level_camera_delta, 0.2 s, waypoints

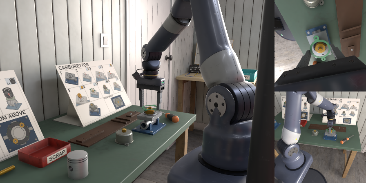R 56 278 1026, -1 100 2, -87 -2 49, 69. Base. Camera 382, 0 21 98, 100 0 0

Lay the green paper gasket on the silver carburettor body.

R501516501500501500498 B500500500
